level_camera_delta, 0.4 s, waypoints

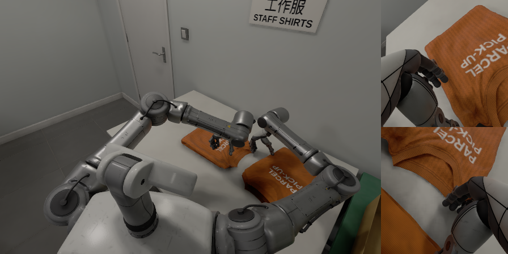R 372 735 689, 30 91 -30, -64 42 65, 89, tips 10 -2 134, 24 103 135, 7 104 135, -11 104 131. L 155 665 648, 10 99 -9, 69 -14 -71, 69, tips 12 -8 134, 25 -94 135, 6 -94 135, -12 -95 131. Base. Camera 792, -1 63 78, 100 2 0

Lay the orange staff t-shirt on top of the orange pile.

R495477508506499507485t502508500i500494500m500493500r500490500 L496504507502500503501t500500500i500500500m500500500r500500500 B500500500
